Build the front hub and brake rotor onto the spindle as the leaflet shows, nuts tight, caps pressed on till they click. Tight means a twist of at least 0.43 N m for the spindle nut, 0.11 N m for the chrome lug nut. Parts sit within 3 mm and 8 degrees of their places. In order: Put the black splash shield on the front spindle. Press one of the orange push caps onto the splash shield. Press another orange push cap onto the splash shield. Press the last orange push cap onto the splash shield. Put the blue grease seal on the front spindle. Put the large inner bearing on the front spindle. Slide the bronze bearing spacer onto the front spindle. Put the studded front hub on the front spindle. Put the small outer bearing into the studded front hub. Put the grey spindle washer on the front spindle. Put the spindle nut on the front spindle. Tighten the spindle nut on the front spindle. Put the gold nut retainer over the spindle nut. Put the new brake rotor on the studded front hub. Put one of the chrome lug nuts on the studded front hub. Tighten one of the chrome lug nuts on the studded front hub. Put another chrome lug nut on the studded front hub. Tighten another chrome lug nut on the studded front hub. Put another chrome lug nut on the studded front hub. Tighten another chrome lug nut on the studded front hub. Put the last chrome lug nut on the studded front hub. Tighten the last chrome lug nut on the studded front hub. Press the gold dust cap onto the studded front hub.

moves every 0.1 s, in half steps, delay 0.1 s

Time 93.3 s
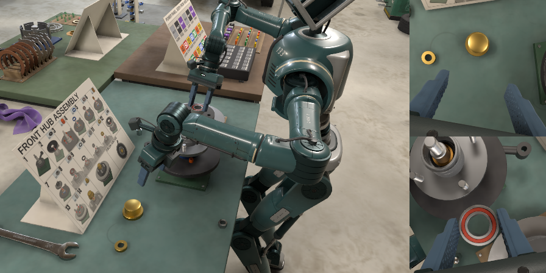C535 R500663526478591465415500553047e527604621 L472663439471594519555500583069e558619405

R474460398498482502500
R475464404500484500500
R480476418500486500500
R486500445498490502500
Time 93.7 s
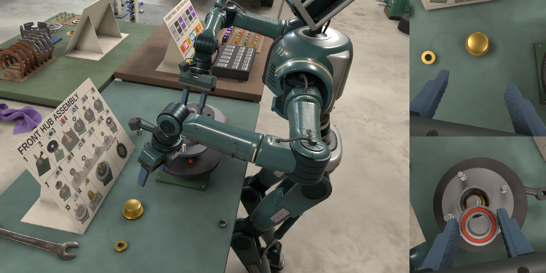C535 R494655503484591462409500540047e522604596 L472663439472594519555500583069e558619405

R492520473498496502500
R496518494
hold
hold
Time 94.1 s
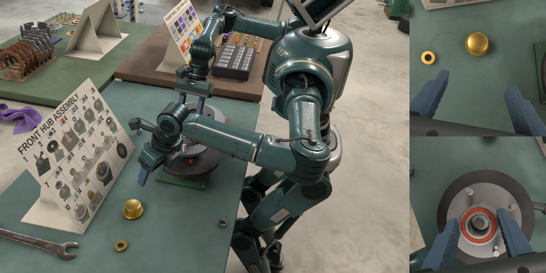C535 R493657500484591461408500539047e521606593 L472663439472594519555500583069e558619405

R500516500
R500530500
R502536500
R500530500
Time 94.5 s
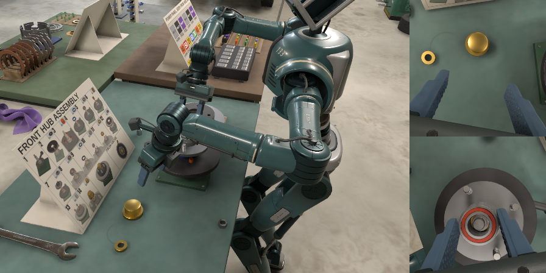C535 R493662500484591461408500539047e521609593 L472663439472594519555500583069e558619405

R500526500 L500500500
R500524502
R502520500
R500520500
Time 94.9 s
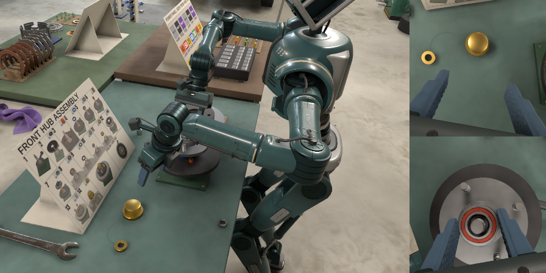C535 R493668500484591461408500539047e521611593 L472663439471594519555500583069e558619405

R500512500
hold
hold
R500504500
R502502500500500498510
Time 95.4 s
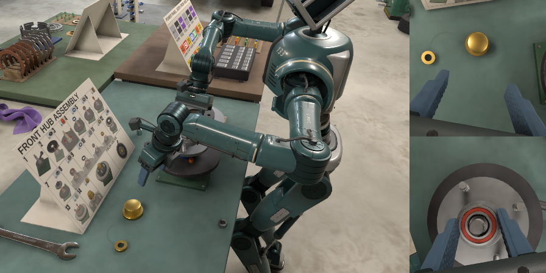C535 R493668500483590461408499539047e521611593 L472663439471594519555500583069e558619405

R502502500500500498509
hold
hold
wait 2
R500482504
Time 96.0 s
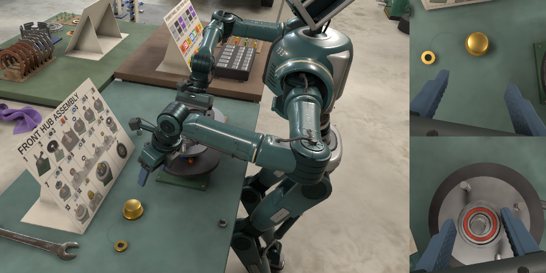C535 R493668499483590461408500539056e521611593 L472663439471594519555500583069e558619405

R505466508502498498500
R526468526504490494500
R549488546509482491500
R561512565511476489500
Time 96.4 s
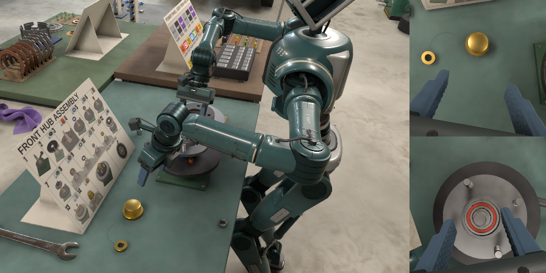C535 R497663503488592462406502534056e521609598 L472663439471594519555500583069e558619405

R573530574513472487500
R576538578515470485500
R576540578515470487500e508508547
R576542578517470487500
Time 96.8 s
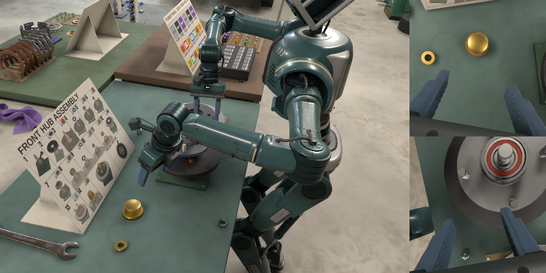C535 R512669519503595470402508516056e523611610 L472663439471594519555500583069e558619405

R578542580519470487500
R576544580519470489500
R574548578519470489500
R570552576519470491500
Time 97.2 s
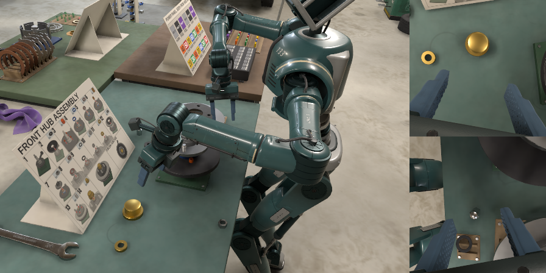C535 R528678535515598485401515495056e525613618 L472663439471594519555500583069e558619405

R567556573519470491500
R553554560517474493500
R539552545512480495500
R522548524
